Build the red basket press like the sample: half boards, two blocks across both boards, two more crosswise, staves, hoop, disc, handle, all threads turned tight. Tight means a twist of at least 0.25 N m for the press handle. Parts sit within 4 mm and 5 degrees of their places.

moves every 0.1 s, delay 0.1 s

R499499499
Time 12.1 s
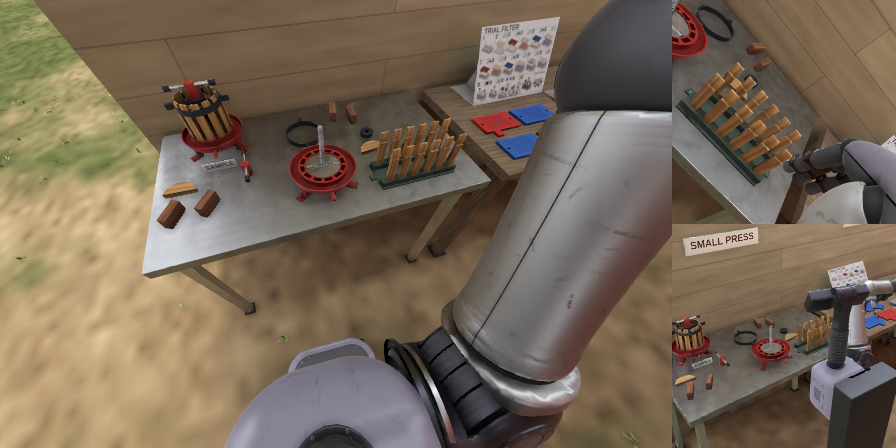C558 R600566332500600500476500597081t513490603i518589604m503590605r489590602e541513282 E486557

R499497499
R499490500e501491500
R499481500e501482500
R499472500e501475500
R499468499e501473499
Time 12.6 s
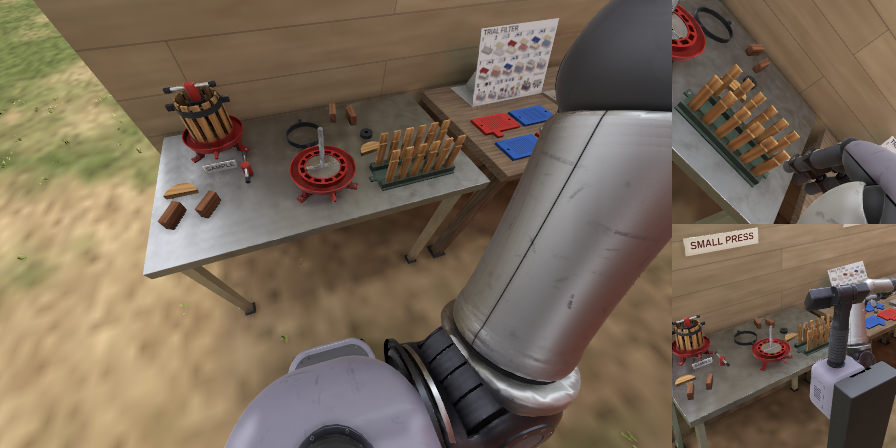C558 R600565332500600500476500597081t513490603i518589604m503590605r489590602e541513282 E486557

R499468499e500473499
R499472499e500474500
R499475499e500475500
R499476499e501476500
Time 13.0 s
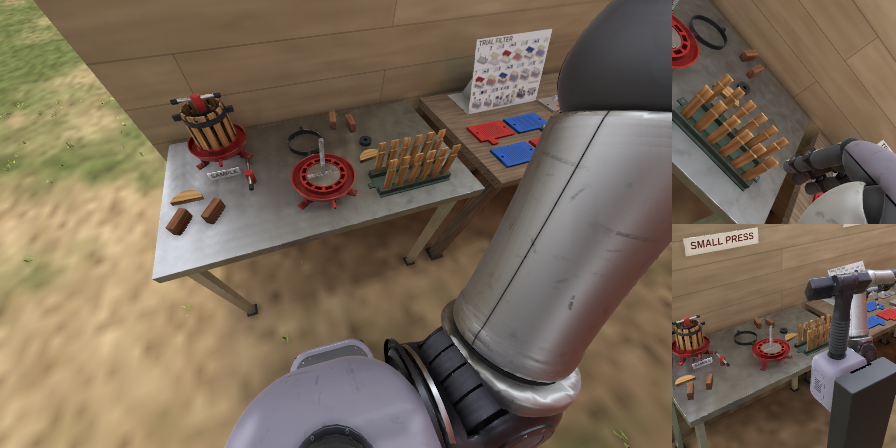C558 R600564332500600500476500597081t513490603i518589604m503590605r489590602e541513282 E486557

R499479500e501476501
R499486500e501482502
hold
hold
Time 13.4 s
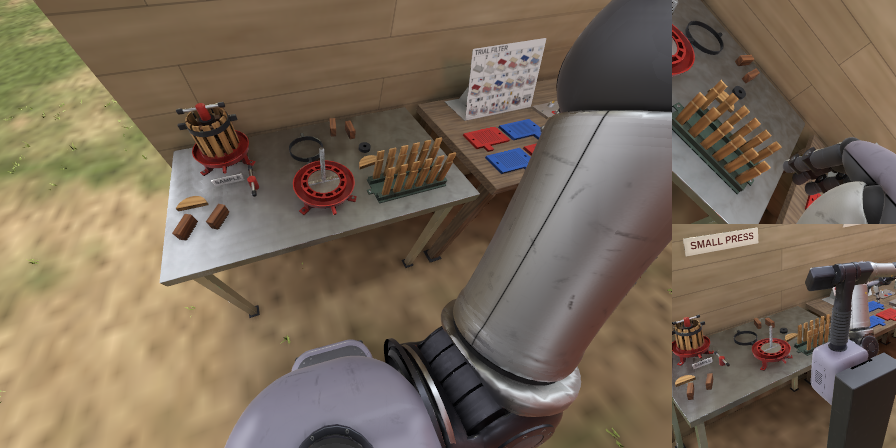C558 R600565332500600500476500597081t513490603i518589604m503590605r489590602e541513282 E486557

hold
hold
R498499499
hold
hold
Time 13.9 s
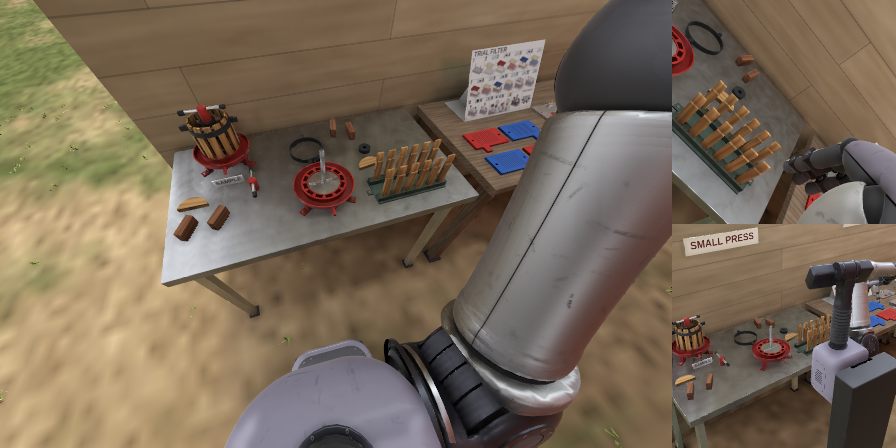C558 R600566332500600500476500597081t513490603i518589604m503590605r489590602e541513282 E486557

Ri501500500r500487501
Ri502500500m501500500r500463494
Rm502500500r502448471
Rr502459456
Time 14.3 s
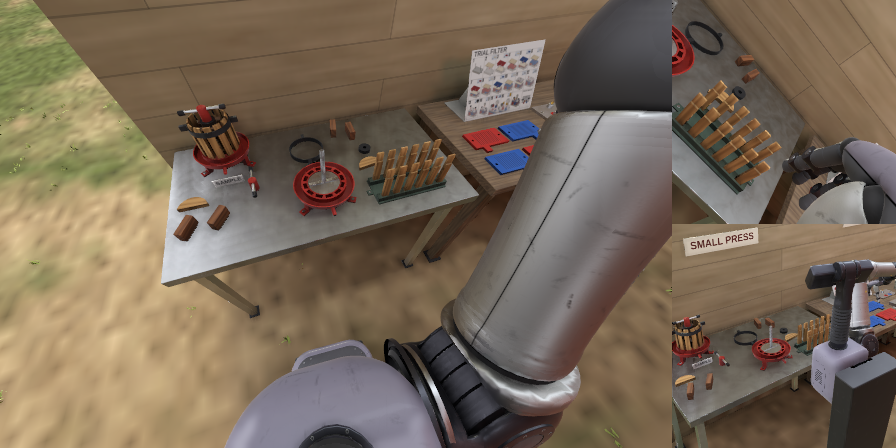C558 R600566332500600500476500597081t513490603i519589604m504590605r489552595e541513282 E486557

Rr502483464
Rr501496483
Rr500499494
Rr500500496
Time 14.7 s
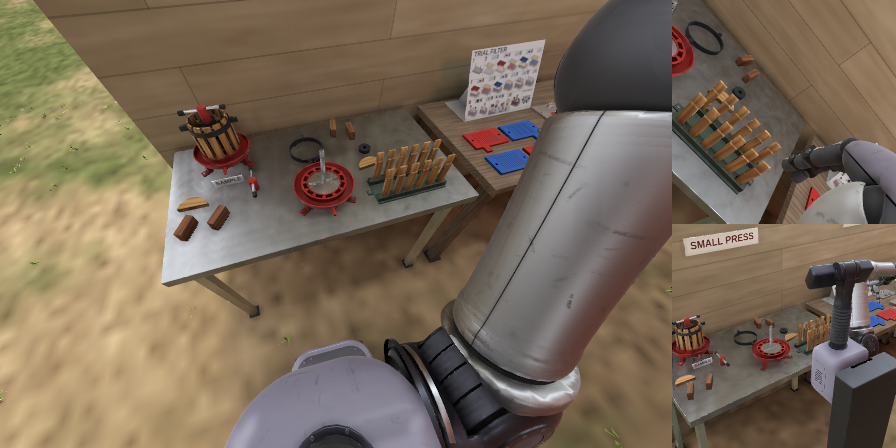C558 R600566332500600500476500597081t513489603i520589604m505590605r492533559e541513282 E486557

B502501504
B506505513
B511509524
B516514535
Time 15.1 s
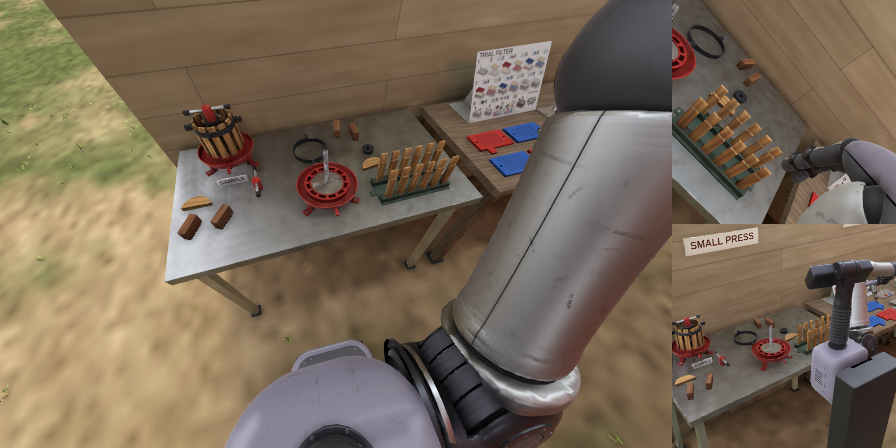C558 R600566333500600500476500597081t513489603i520589604m505590605r491534556e541513282 E486557

B521517546
B525521555
B528524562
B531527569
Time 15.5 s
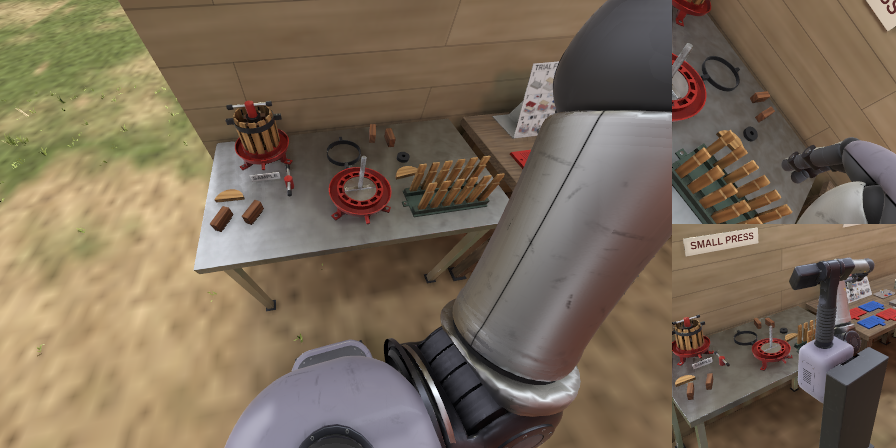C558 R600566332500600500476500597081t513489603i520589604m505590605r491534556e540513282 E486557

B533529575
B534531579
B535532581
B536532582
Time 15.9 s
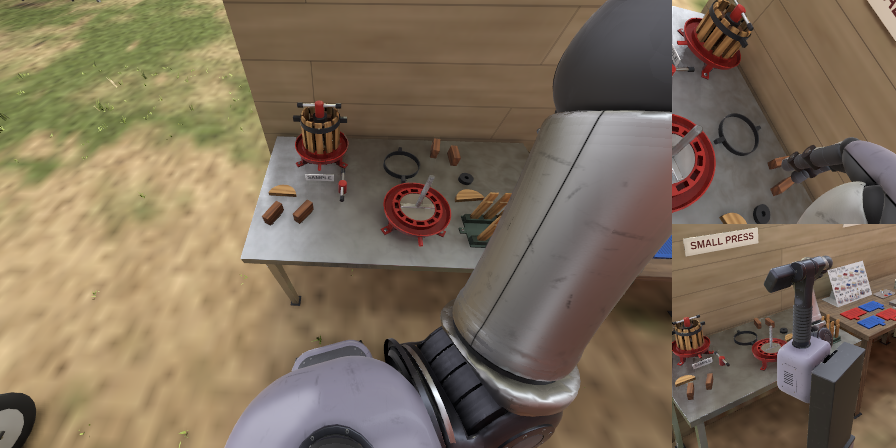C558 R600566332500600500476500597081t513489603i520589604m505590605r491534556e544513279 E486557

B536532581
B534531578
B532529574
B530526568
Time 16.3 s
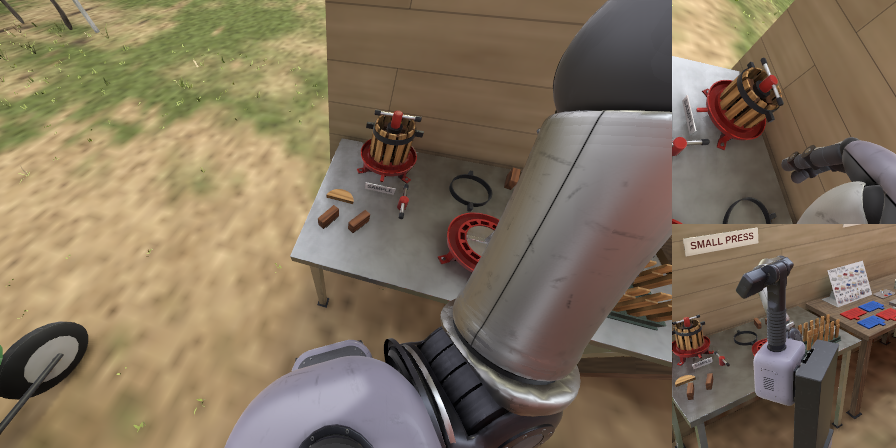C558 R600566332500600500476500597081t513489603i520589604m505590605r491534556e544513279 E486557

B528523561
B524520553
B520517545
B515513535
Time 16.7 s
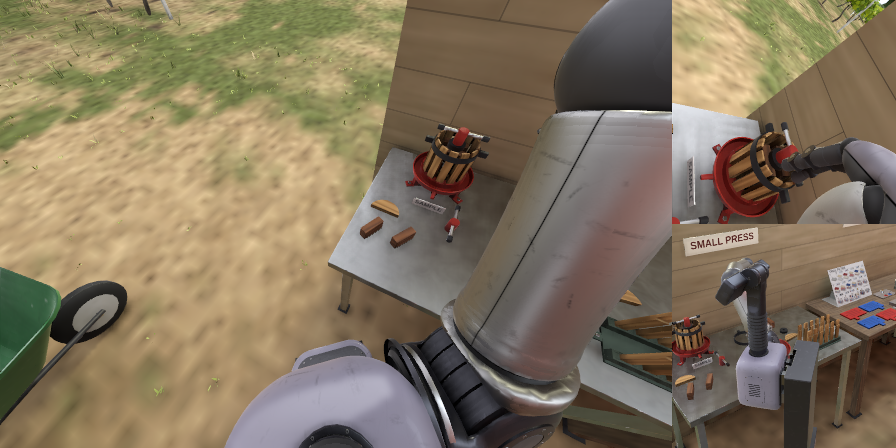C558 R600566332500600500476500597081t513489603i520589604m505590605r491534556e543513280 E486557

B511509523
B505504512
hold
hold
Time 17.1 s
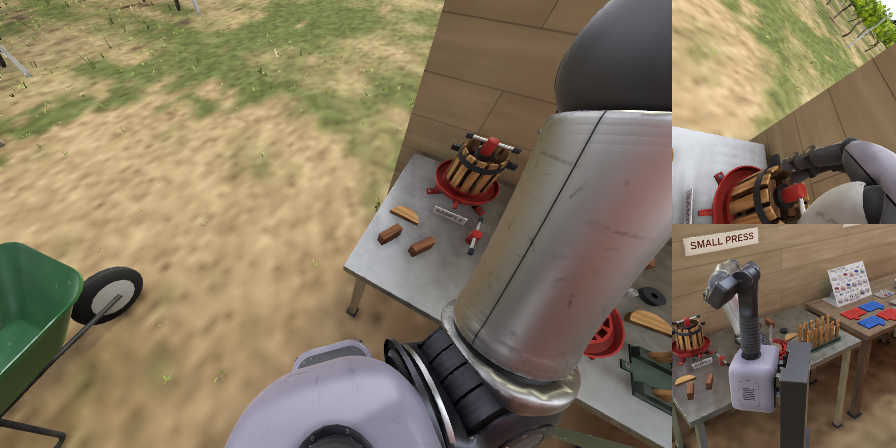C558 R600566332500600500476500597081t513489603i520589604m505590605r491534556e542513282 E486557

hold
hold
hold
hold
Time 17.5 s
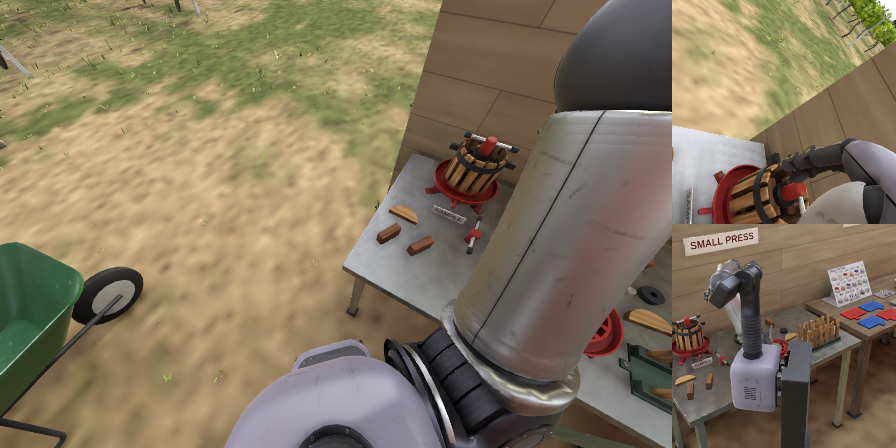C558 R600566332500600500476500597081t513489603i520589604m505590605r491534556e541513282 E486557

hold
hold
E490498
E465493
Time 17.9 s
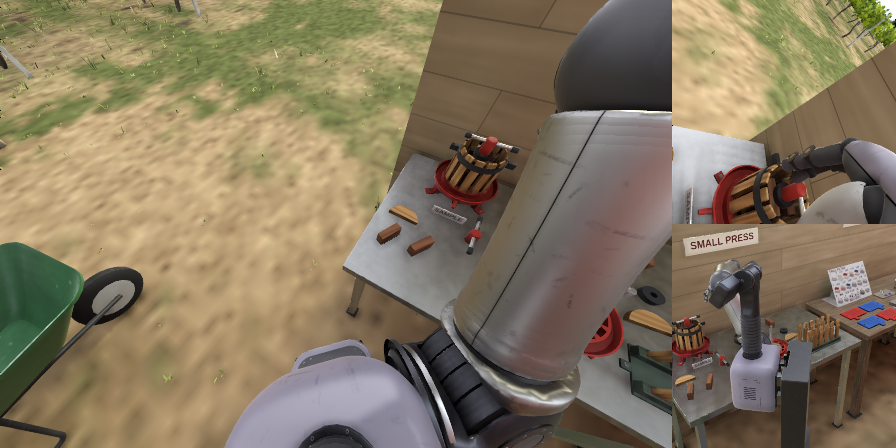C558 R599566333500600500475500597081t513489603i520589604m505590605r491534556e540513283 E486557

E434487
E412482
E409482
E429486
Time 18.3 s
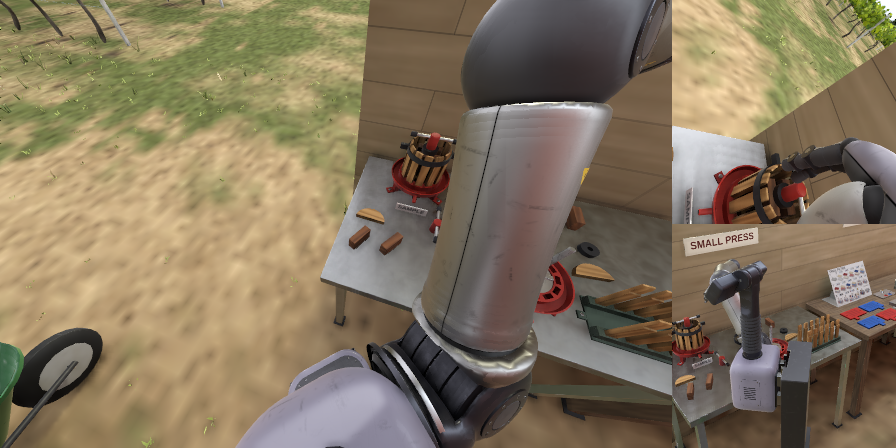C555 R570567355500600500452500588081t513489603i520589604m505590605r491534556e526514291 E471554

hold
hold
hold
hold
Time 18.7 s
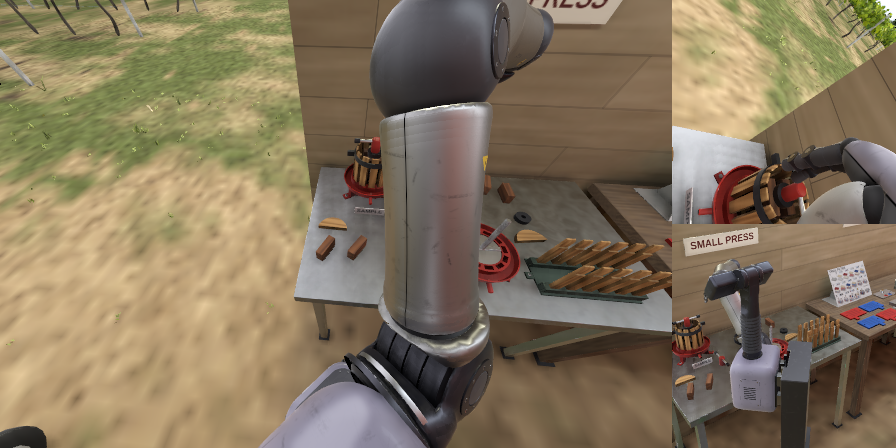C553 R544568366500600500436500577081t513489603i520589604m505590605r491534556e513515295 E460552

hold
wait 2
R492511501500503501500t500508501i500489501m500492500
R485525504499507502500t500512501i500485501m500488500
R475543508499512503500t500512501m500488500
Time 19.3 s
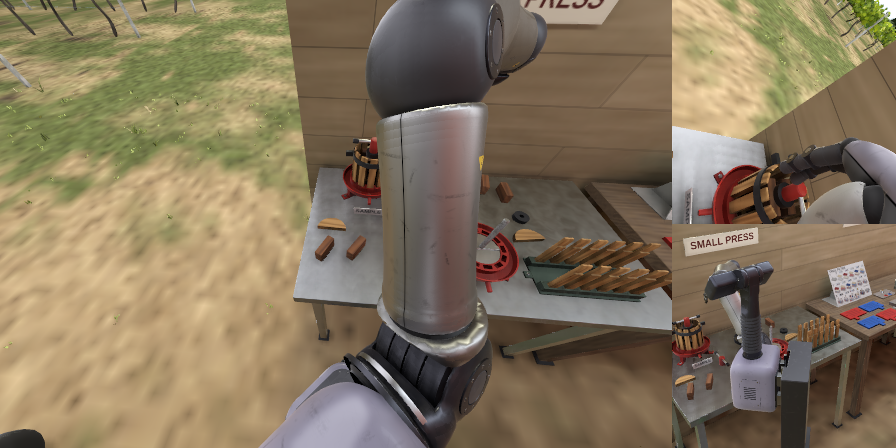C553 R542571367499600500438500579072t513496604i520579606m505583605r491534556e511515296 E460552

R468554510498515503500t500505500i500496500m500495500e475514510
R465561511498517504500t500504500i500499500m500495500e472517513
R464563512498518504500t500506500i500497500m500497500r500500499e473520515
R464563512498518504500t500502500i500499500e477521515
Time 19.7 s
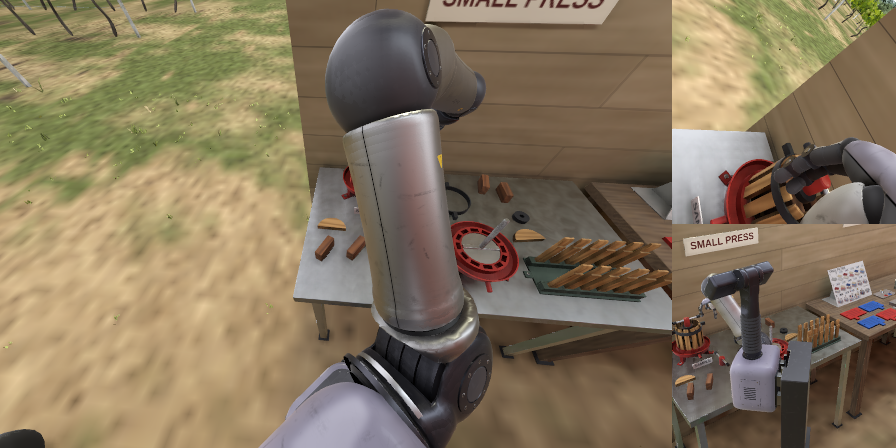C553 R532589371495600498452499588060t513503605i520574605m505576605r491534556e505519298 E460552

R464563511498518504500t500505500i500498500m500498500e479524515
R464563511498518504500t500499500i500501500m500499500e480526516
R464563511498518504500r500500501e481529517
R465564511498518504500m500501500e482532518
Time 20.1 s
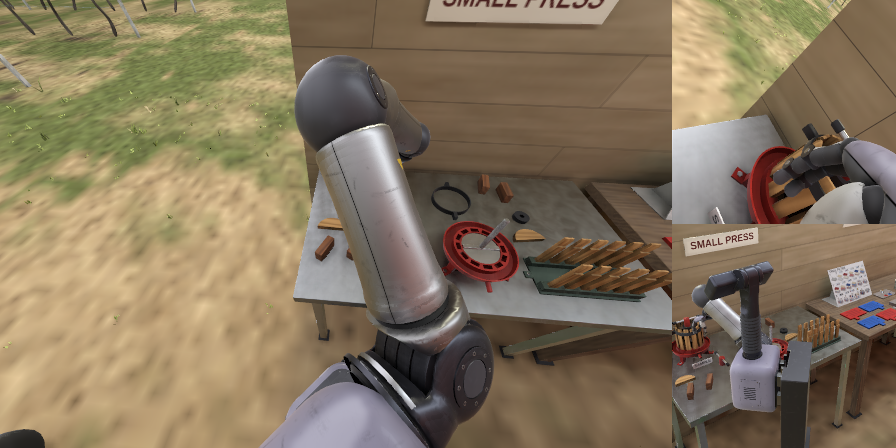C553 R519611375489599497473500596055t513506605i520573605m505574605r491534555e497527304 E460552

R465564511499518504500e482536517
R465563511499518505500e481540516
R464563511499518505500
R466562510498517504500
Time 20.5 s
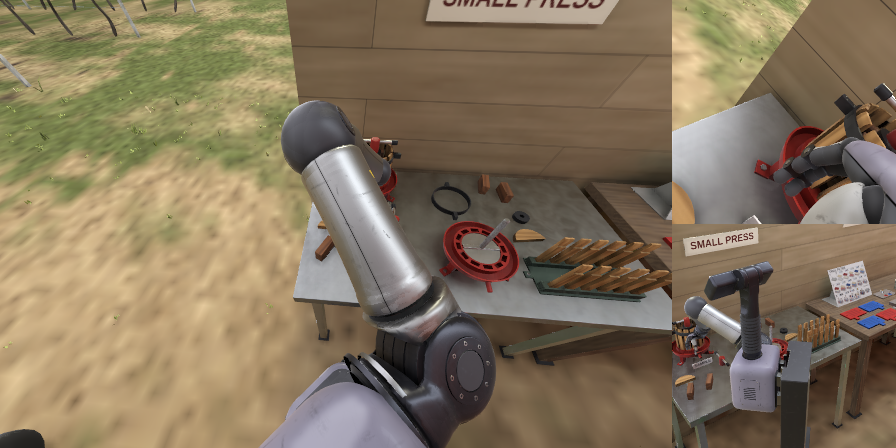C553 R505637380482598498497502600057t513505605i520574605m505574605r491534556e489543311 E460552

R471560509499515503500
R481551505499510502500
R490539502
R497523500
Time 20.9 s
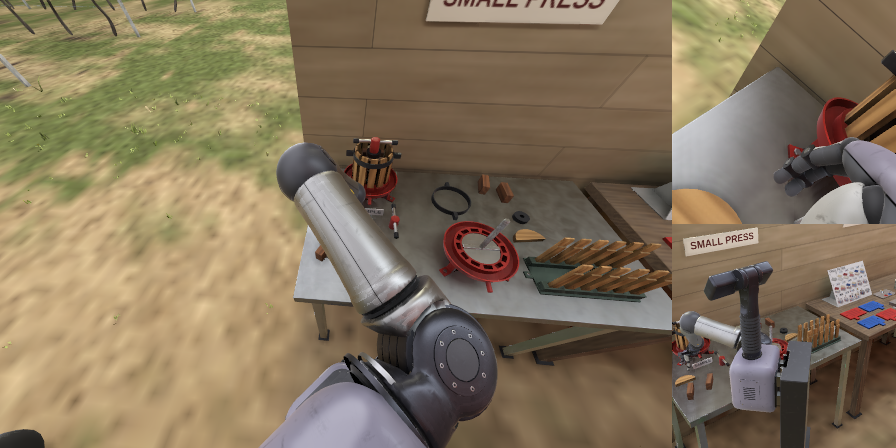C553 R498655382480598498511504599057t513505605i520574605m505574605r491534556e485555314 E460552

hold
R500501499
R500498499501500500500
hold
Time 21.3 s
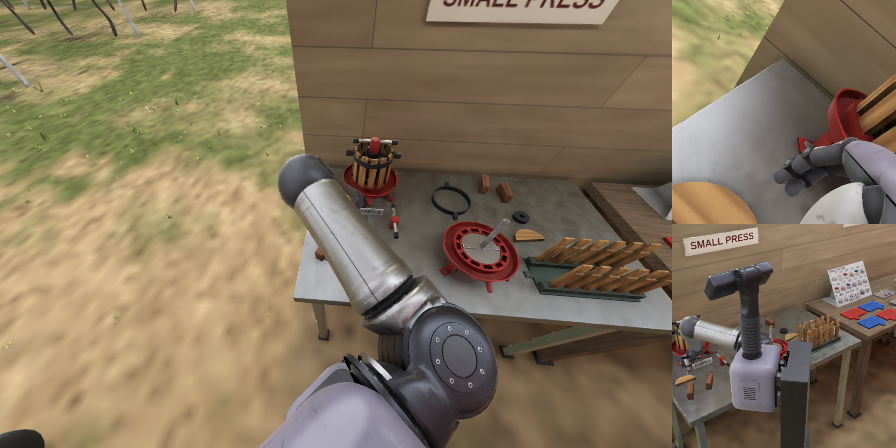C553 R497659383479598499511504599057t513505605i520574605m505574605r491534556e484561315 E460552

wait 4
R499498498
hold
hold
hold
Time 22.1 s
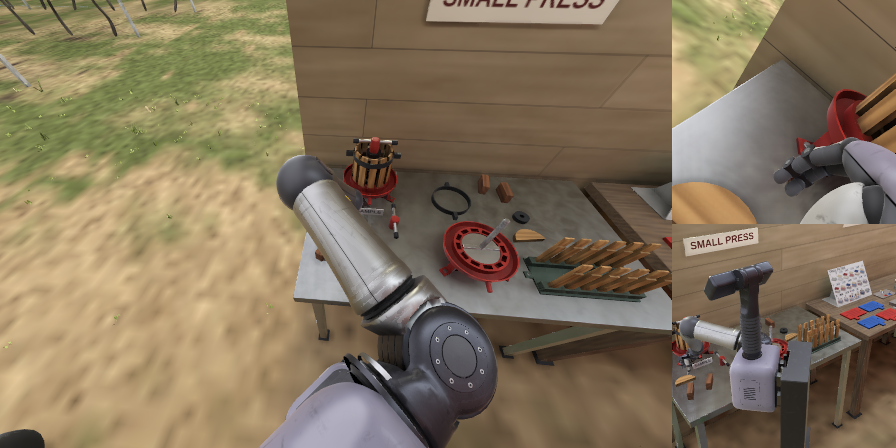C553 R497659382479598499511503599057t513505605i520574605m505574605r491534556e484561314 E460552

R500508500
R500517501
R500525501500500501500
R499527501
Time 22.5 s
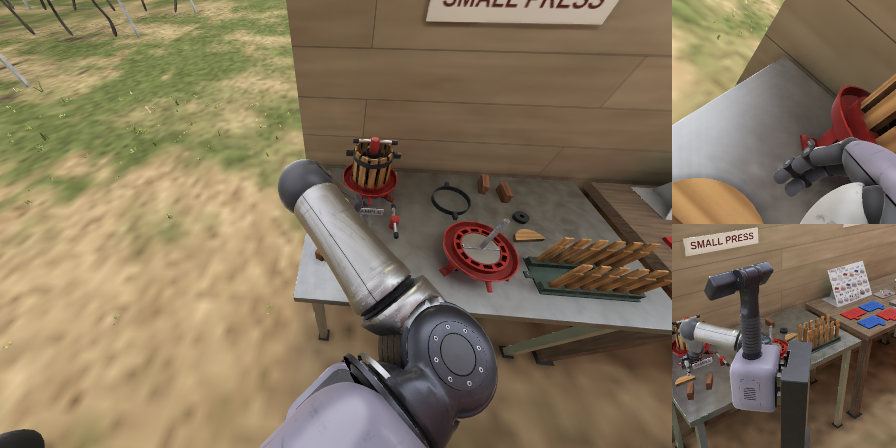C553 R497664383479598499511503599057t513505605i520574605m505574605r491534556e484565315 E460552

R499525500
R500521499500499500500t500504500i500496500m500496500
R500513499t500505500i500495500m500495500
R500507499m500495500
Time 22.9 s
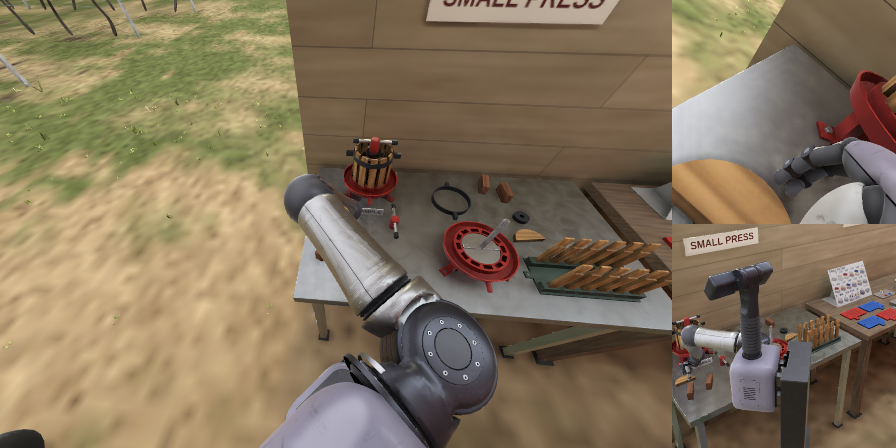C553 R497671383479598499510504599054t513506605i520572605m505573605r491534556e485572316 E460552

Rt500504500i500495500m500495500
Rt500504500i500495500m500495500
Rt500504500i500495500m500495500
Rt500499500i500501500m500495500
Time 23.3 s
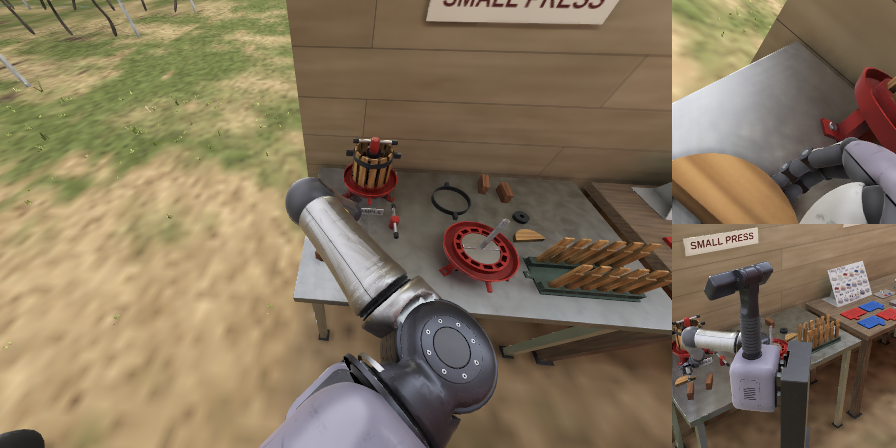C553 R497672383479598499510504599044t513510605i520567605m505566605r491534556e485574316 E460552

Ri500501500m500495500
Rm500495500
Rt500504500i500498500m500499500r500500499
Rt500512499i500494500m500497499r500500498
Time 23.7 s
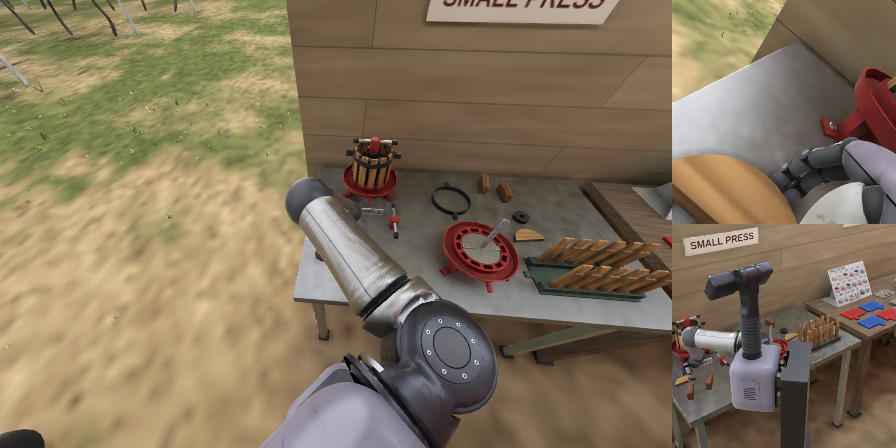C553 R497672383479598499510504599044t513508605i520568606m505562606r491534556e485574316 E460552

Rt501519498i499491499m500494498r500500497
R500496499t501518497m500492497
R503484499t501519497i499490498m500490497r500500498
R509471499r500500498
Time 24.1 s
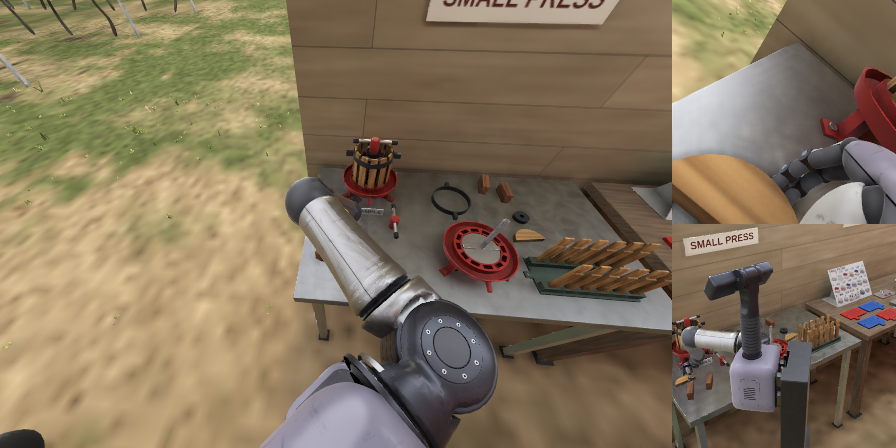C553 R497671383479598499510504599040t512512605i520566606m505562605r491534553e485572316 E460552

R528463499r500500498
R549462498r500500498
R564465498
R570467498t502519497r500500498
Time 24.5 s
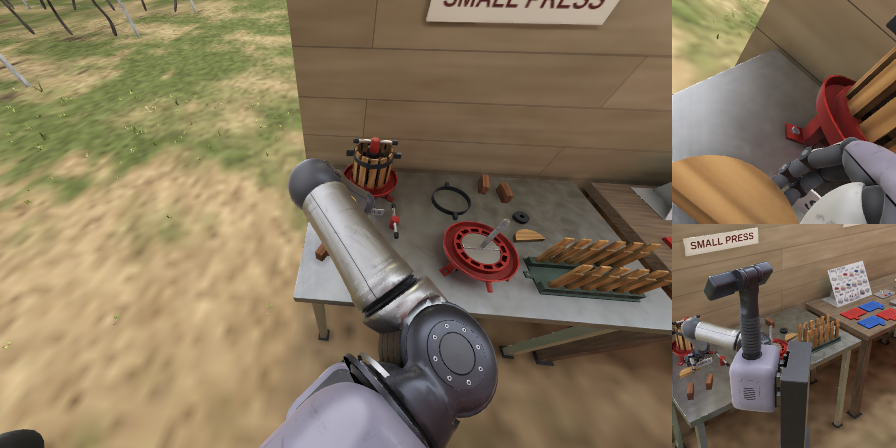C553 R508660383479598499510503599040t512512605i520566605m505562605r491534551e488565317 E460552

R571468498499500500500
R571468498
R571469498r500501498
R572470498
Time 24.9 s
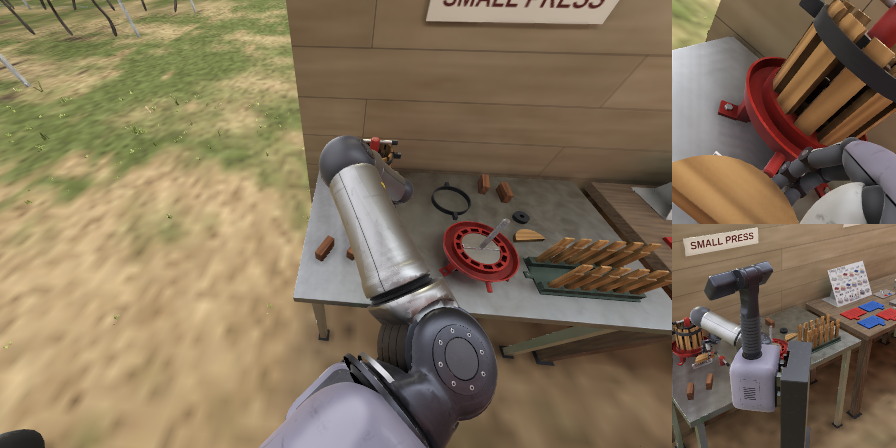C553 R533649383478598498510504599040t513512605i520566605m505562605r491534549e500557322 E460552

R573473496
R574476494
R574480492r500501499
R575485490500500500500
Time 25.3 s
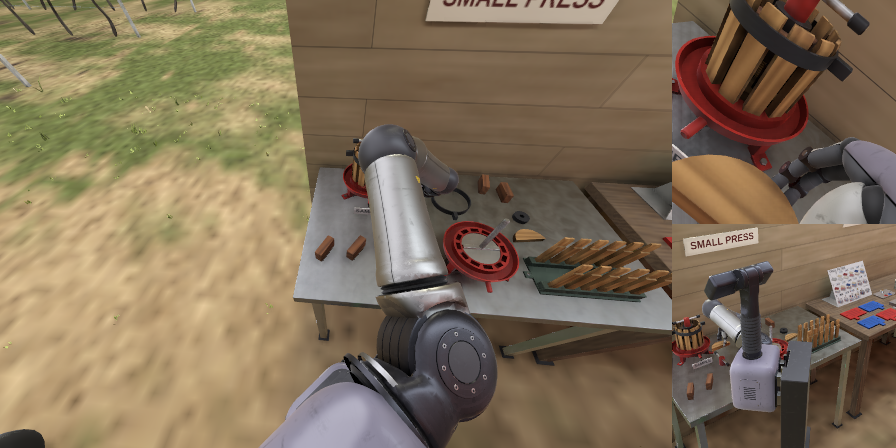C553 R562639382478598498510504599040t513512605i520566605m505562605r491535547e521554325 E460552

R575490488e555514500
R576495485e556520497
R575498483e559524493
R574500480500500500500e559527487
